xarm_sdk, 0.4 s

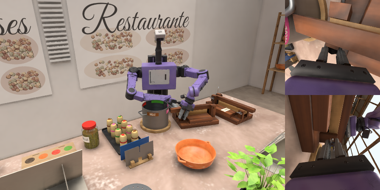R 521 101 81, 98 19 1, -7 31 95, 18. L 655 127 77, 9 -36 -93, -19 91 -37, 28. Base. Camera 1898 -143 752, -93 -1 -37, 0 100 -3
right.set_servo_cartesian([520.9, 101.0, 81.1, 89.7, 18.5, 100.8])
right.set_gripper_position(161)
left.set_servo_cartesian([654.7, 127.0, 77.2, -158.2, 0.7, -168.1])
left.set_gripper_position(256)
base.move(0.0, 0.0, 0.0)

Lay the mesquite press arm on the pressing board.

right.set_servo_cartesian([527.9, 102.3, 80.9, 89.7, 18.5, 100.8])
right.set_gripper_position(0)
left.set_servo_cartesian([654.9, 126.9, 76.4, -158.2, 0.7, -168.2])
left.set_gripper_position(0)
